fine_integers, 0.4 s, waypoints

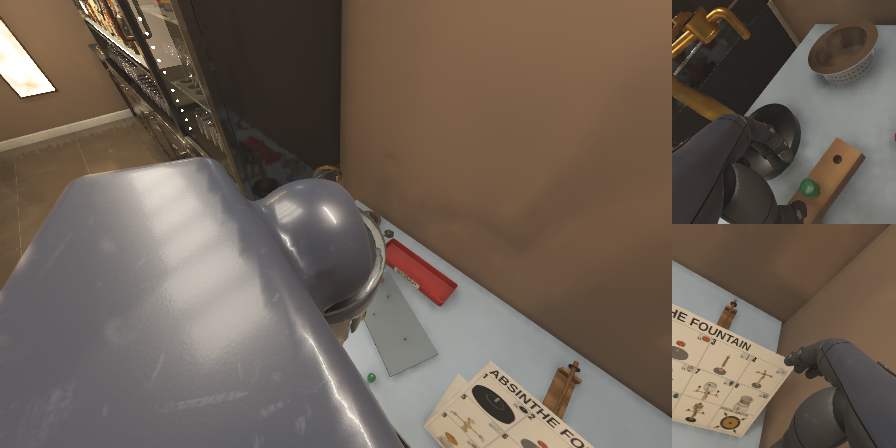R 402 -232 425, 0 0 -100, 98 20 0, 96, tips 15 -12 123, 21 106 124, 4 106 125, -13 107 122, -28 104 102. L 311 613 89, 0 0 -100, 3 -100 0, 40, tips 15 -19 124, 24 -74 126, 7 -75 125, -10 -40 66, -21 -39 59. Base. Head 71 48. Camera 58 76 901, 21 64 -74, 95 -32 0
40244,-23204,42507,-19884,-24318,19,9600,1496,-1204,12306,2111,10568,12423,396,10636,12531,-1253,10672,12161,-2814,10438,10221,31138,61331,8946,31400,483,-2,4015,1505,-1933,12409,2380,-7416,12557,671,-7481,12527,-978,-3992,6603,-2102,-3935,5936,0,0,0,12472,8316

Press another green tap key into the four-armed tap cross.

40247,-23191,42514,-19888,-24326,17,9600,1492,-1200,12307,2112,10562,12425,393,10631,12533,-1256,10666,12164,-2815,10434,10224,31282,61431,5676,31403,488,-4,2570,1515,-2625,12411,2382,-6423,12561,669,-6663,12529,-983,-3983,6601,-2074,-3934,5935,-1,-5,-2,12469,8315
